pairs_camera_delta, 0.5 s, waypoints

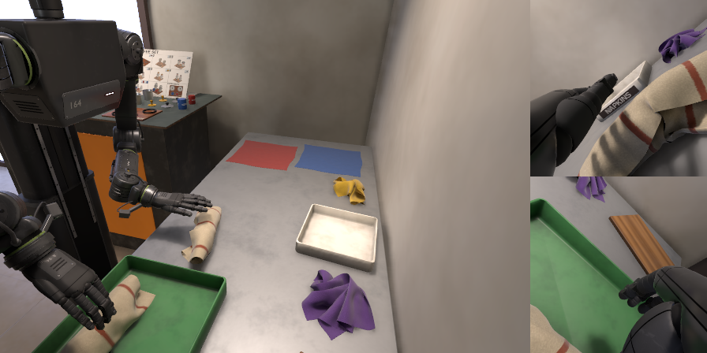R -308 219 505, -8 87 48, 96 19 -19, 81, tips 13 -11 103, 17 89 104, 4 90 105, -11 90 102, -24 88 86. L -228 134 865, 48 78 40, -88 40 26, 24, tips 47 -87 63, 22 -119 84, 4 -129 86, -15 -121 82, -33 -103 72. Base. Camera 1383, 3 -88 -48

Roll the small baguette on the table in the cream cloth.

R: position x=+0 y=+0 z=+0 rotation rx=+0.0 ry=-0.1 rz=+0.0 thumb thumb_x=+0 thumb_y=-1 thumb_z=+0 index index_x=+0 index_y=+1 index_z=+0 middle middle_x=+0 middle_y=+1 middle_z=+0 ring ring_x=+0 ring_y=+0 ring_z=+0 little little_x=+0 little_y=+1 little_z=-1 | L: position x=-1 y=+37 z=-2 rotation rx=-0.3 ry=-0.6 rz=-0.6 grip=-1 thumb thumb_x=+0 thumb_y=+0 thumb_z=-1 index index_x=+0 index_y=-2 index_z=-3 middle middle_x=+0 middle_y=+1 middle_z=+0 ring ring_x=+0 ring_y=+0 ring_z=+0 little little_x=+0 little_y=+0 little_z=+0 | base forward=+0 left=+0 turn_left=+0.0
